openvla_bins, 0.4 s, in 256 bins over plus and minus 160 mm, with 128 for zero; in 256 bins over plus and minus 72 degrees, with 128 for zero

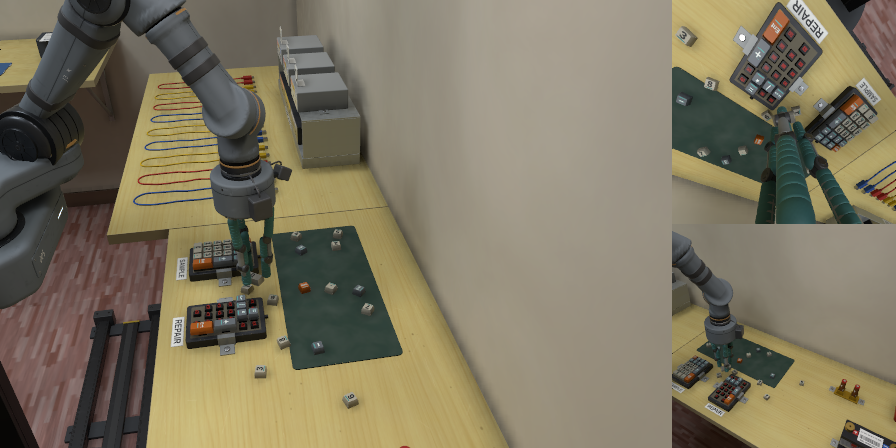R -145 82 1030, 2 83 55, -100 4 -3, 28. Base. Camera 687, -1 -84 -54

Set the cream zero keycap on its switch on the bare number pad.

78 149 99 129 184 164 50 128 128 128
